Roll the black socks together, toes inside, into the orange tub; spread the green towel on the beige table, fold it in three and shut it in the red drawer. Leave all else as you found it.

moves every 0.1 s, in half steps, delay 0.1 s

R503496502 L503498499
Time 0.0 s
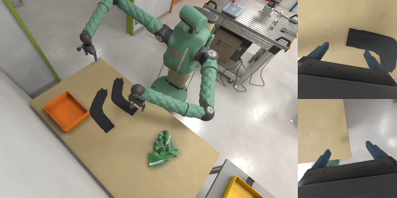C559 R388765505500600500418500558110e433686621 L497757383500600500419500558110e620727365

R503494502 L503494499
R502488501e495484482 L502488501e489496502
R502478501e495474482 L503480502e489488502
R503468502e494464484 L504472501e491478503
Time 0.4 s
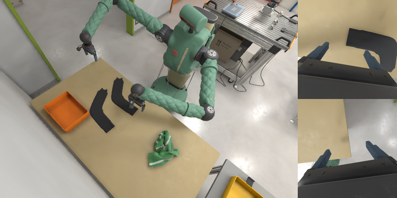C559 R388764504500600500418500558110e433685621 L497757383500600500419500558110e620727365

R504462501e494458484 L504464501e491470503
R503454502e495450482 L502454501e489464502
R503448502e497448483 L502448501e488460504
R503442502e497448483 L502444501e488458504
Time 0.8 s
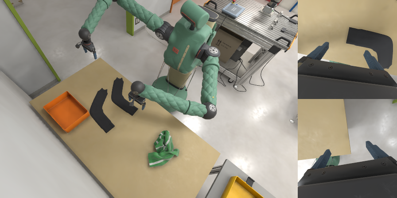C559 R388756505500600500418500558110e433678621 L497748383500600500419500558110e620720365

R503448502e495450482 L503450499e489460502
R503456502e495452482 L503456499e489464502
R502460501e494454481 L503460499e489468502
R503456499e494452481 L502458501e489466502
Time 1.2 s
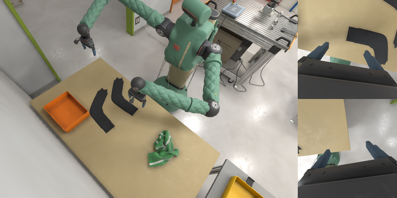C559 R388747505500600500418500558110e434669622 L497739383500600500419500558110e620710365

R503454502e495450482 L503456502e489462502
R503454502e495452482 L503456502e489464502
R503458502e495454482 L504458501e489468502
R503456502e495454482 L503458499e489466502
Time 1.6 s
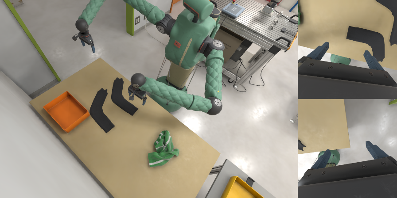C559 R388737504500600500418500558110e434661622 L497730383500600500419500558110e620702365

R503462502e494456481 L503462499e489468502
R504460501e494454481 L502460501e489468502
R504458501e494452481 L503460502e489468502
R503452502e495450482 L504454501e489462502
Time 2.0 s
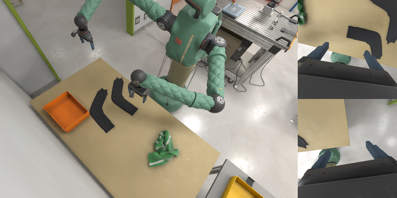C559 R388730504500600500418500558110e434653622 L497722383500600500419500558110e620694365

R503454502e495450482 L504454501e489462502
R503458502e494452481 L503458499e488466504
R502454501e494448481 L502456501e486462503
R503452502e494446481 L502454501e488460504
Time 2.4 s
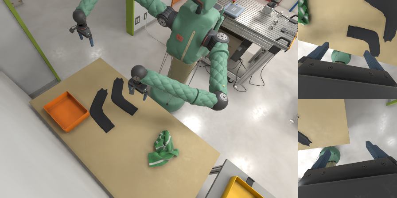C559 R388721504500600500418500558110e434644622 L497713383500600500419500558110e620685365

R503448502e496444481 L503450502e488460504
R503452502e496448481 L504454501e488464504
R503460502e494454481 L504462501e488468504
R503458502e494452481 L503460499e488464504
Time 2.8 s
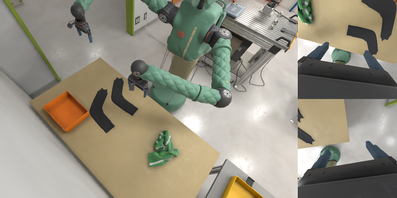C559 R388711504500600500418500558110e434635622 L497704383500600500419500558110e620676365

R503454502e494448481 L502454501e486462503
R503452502e495446479 L504452501e488462504
R503454502e495448479 L504456501e488464504
R503454502e495448479 L504456501e488464504
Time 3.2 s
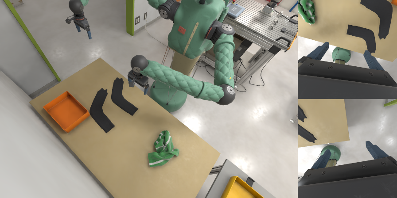C559 R388704504500600500418500558110e434626622 L497696383500600500419500558110e620667365

R504456501e495450479 L502458501e486464503
R504460501e493452478 L502462501e486468503
R503468502e492454480 L504470501e488472504
R503478502e492466480 L504480501e489480502
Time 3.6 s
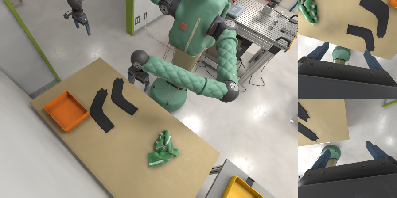C559 R388695504500600500418500558110e434618622 L497687383500600500419500558110e620659365

Re493478478 L504488501
R505494503
hold
hold
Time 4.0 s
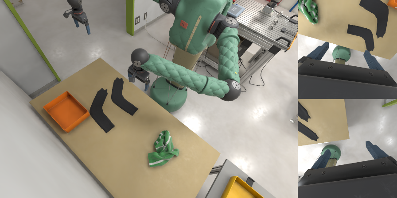C559 R388693504500600500418500558110e433614622 L497686383500600500419500558110e621655365

R503494502
B501501500
B504502499
L503496499 B509504497
B514506496
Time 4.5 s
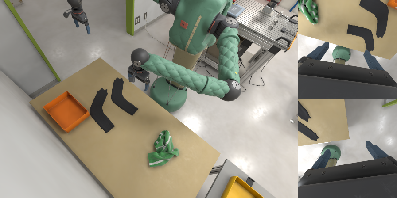C559 R388693504500600500418500558110e433614621 L497685383500600500419500558110e620655364

B518508495
B522510494
B525512493
B528513492
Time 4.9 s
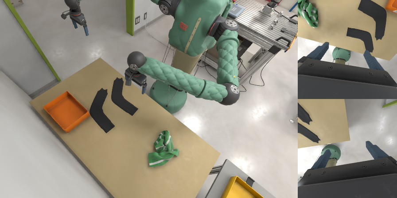C559 R386693499500600500419500559110e433614615 L493686376500600500419500559110e616655356

B530514491
B532515491
B532515491
B533515491
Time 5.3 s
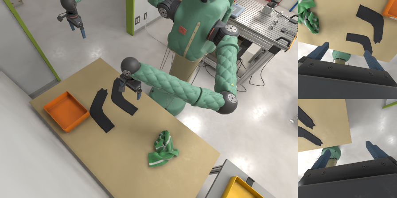C559 R382693492500600500421500561110e432614607 L486685365500600500421500561110e609655343

B533515491
B532515491
B530514491
B527512492
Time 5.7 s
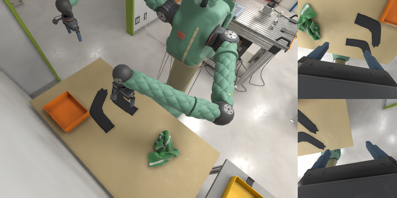C559 R378693483500600500423500563110e431614597 L478686354500600500423500563110e600655328

B524511494
B521510495
B516508495
B512506496
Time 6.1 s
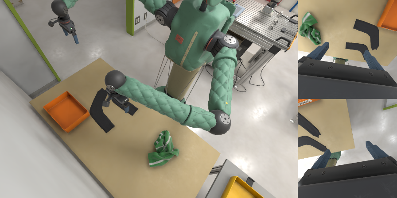C559 R375693477500600500424500565110e430615590 L473686346500600500424500565110e594655317

B508504498
hold
hold
hold
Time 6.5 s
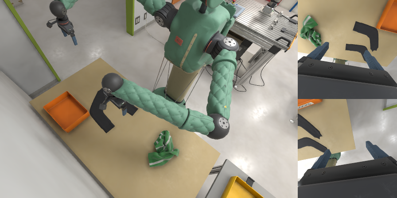C559 R373693474500600500424500565110e430615587 L470686342500600500424500565110e591655313

R504496500 E509503
E531512
E559522
E576528
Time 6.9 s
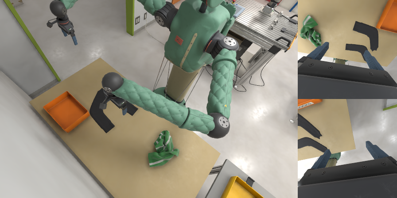C559 R374693474500600500424500565110e430614586 L470685343500600500424500565110e591655313

E571526
hold
hold
hold
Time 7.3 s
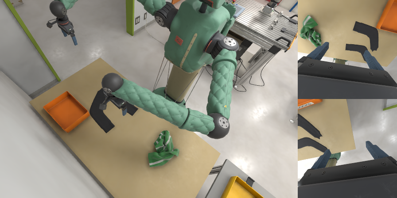C559 R373693474500600500424500565110e430614587 L470685342500600500424500565110e592655313

hold
hold
hold
hold
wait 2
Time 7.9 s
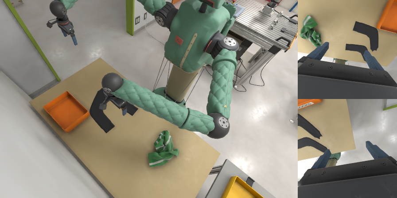C559 R374693474500600500424500565110e430614587 L470685343500600500424500565110e592655313

R504498505
R502498509500502500500
R502500511500506500500
R502500514500506500500
R503500516500506500500e497492490
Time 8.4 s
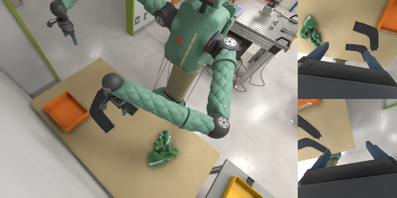C559 R373694475500600500426500567110e430615588 L470685343500600500424500565110e591655313

R503502519500508500500e498492491
R501504520500510500500e498496494
R501506523500512500500e499500498
R501508526500512500500e499500498
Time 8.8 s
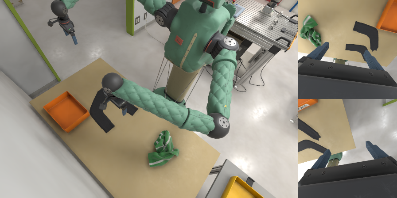C559 R373695478501600500429501571110e431617590 L470685343500600500424500565110e592655313

R502510527500512500500e500502500
R504512529500514500500e500502500
R504514529500514500500e500506503
R506514529500516500500e501506504
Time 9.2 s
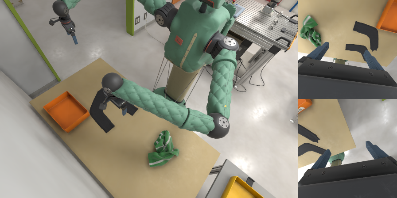C559 R372699484501600499438501578110e432620594 L470685343500600500424500565110e591655313

R508518530500516500500e501508504
R508520530499518498500e500508503
R508522528499518498500e500512506
R511524525499518498500e498516504
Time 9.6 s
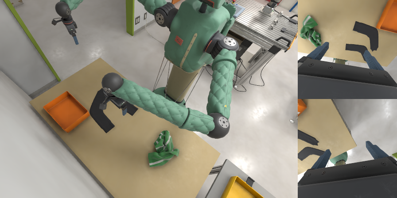C559 R373703489501600499446502584110e435624599 L470685343500600500424500565110e592655313

R512526524500518497500e498524507
R515528521500518497500e497536508
R517530517500518497500e494550508
R519534513499518498500e491564505
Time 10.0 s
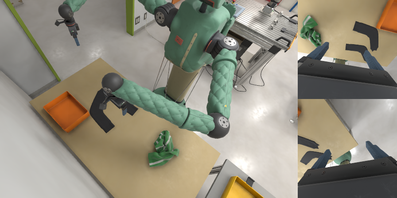C559 R375710494503600498460503591110e436627602 L470685343500600500424500565110e592655313

R518534508499518498500e491576508
R518534503499518498500e490580506
R521536497499518496500e487588503
R523538493499516496500e487588500
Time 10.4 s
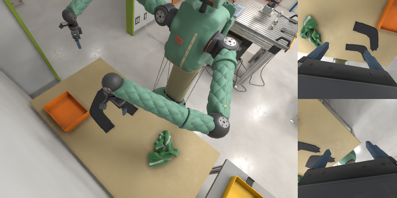C559 R377717495504600496471505596110e437633605 L470685343500600500424500565110e591655313

R524536488500516497500e486588496
R525536483500516497500e485586492
R527534479499516496500e484584490
R527534477497514497500e484580485
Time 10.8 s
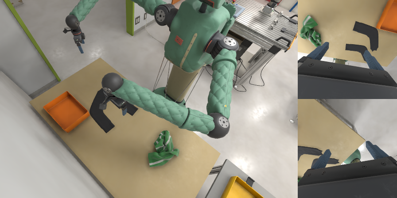C559 R382727492507600495485506599110e435644605 L470685342500600500424500565110e592655313

R528532471499514498500e484578482
R529532470500514497500
R531528465500514497500e481574474
R530528461500512497500e479564473
